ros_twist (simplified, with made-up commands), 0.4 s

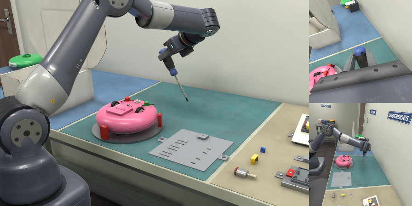R 654 6 180, 18 80 -57, 98 -15 10, 33. Base. Camera -317 -677 464, 74 57 -36, 59 -80 -5

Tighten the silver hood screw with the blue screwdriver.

twist: {linear: {x: -0.154, y: -0.096, z: 0.026}, angular: {x: 0.88, y: 0.06, z: 0.04}}
gripper: {position: 0.000}
cmd_vel: {linear: {x: 0.000, y: 0.000}, angular: {z: 0.000}}
